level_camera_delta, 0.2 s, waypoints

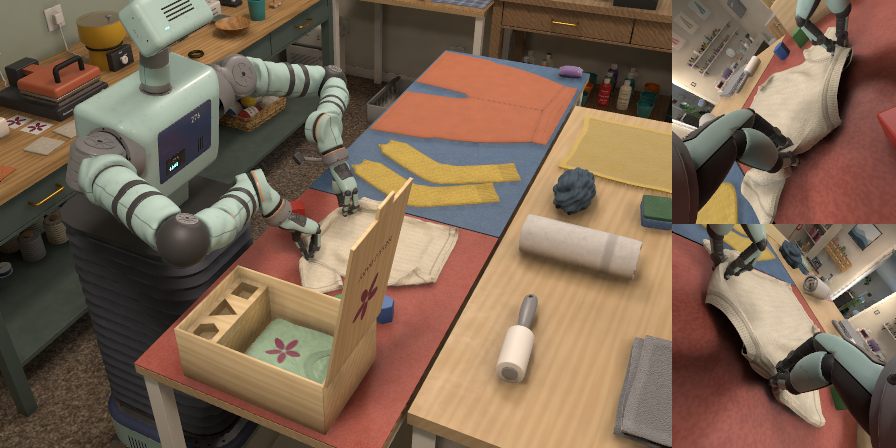R -87 980 1263, 4 100 -1, 100 -4 -5, 0, tips 14 32 105, 18 43 106, 3 37 105. L -1 981 1424, 3 100 -3, -56 4 83, 0, tips 13 -29 105, 18 -41 105, 3 -41 106. Base. Camera 1004, -2 58 81, 100 3 0

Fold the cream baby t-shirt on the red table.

R497502501501499501500t504537478i497475486m502488493 L498502502500501501500t506461478i495525485m502514492 B500500500
